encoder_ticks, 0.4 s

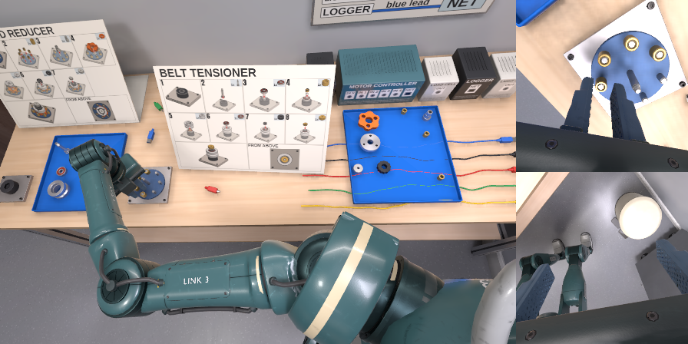R joints -17 126 17 112 -59 75 -152, 388 -354 256, 0 0 -100, 0 -100 0, 110. L joints 107 131 -106 70 -100 84 -163, 5 740 54, 0 0 -100, 97 -24 0, 20. Torso joints 434. Base. Camera -14 255 790, 28 28 -92, 52 -85 -10
1857,3477,2239,3319,1377,2905,321,110,3267,3544,847,2846,915,3002,194,20,434,0,0,2048

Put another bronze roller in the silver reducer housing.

1855,3476,2238,3320,1375,2902,322,110,3223,3581,919,3014,920,3064,310,26,436,0,0,2048
